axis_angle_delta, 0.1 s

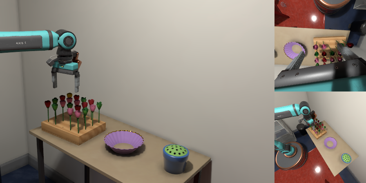R 521 -294 297, 0 0 -100, 0 100 0, 110. Base. Camera -567 -1072 735, 88 34 -32, 38 -92 6

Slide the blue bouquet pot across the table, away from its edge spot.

position: 0.0 -0.1 0.0; rotation: 0.90 -0.43 0.01 0.1
base: -0.3 -3.7 0.0
